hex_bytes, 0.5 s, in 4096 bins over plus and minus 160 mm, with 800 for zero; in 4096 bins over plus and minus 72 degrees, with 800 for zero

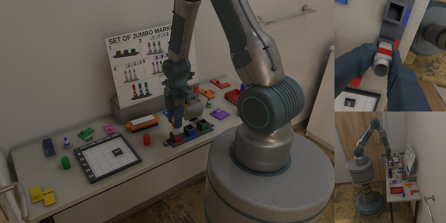R 25 692 912, 1 100 0, 54 -1 -84, 23. Base. Camera 784, -1 57 82, 100 2 0

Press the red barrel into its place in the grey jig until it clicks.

7FC8078A6800800800E96800800800
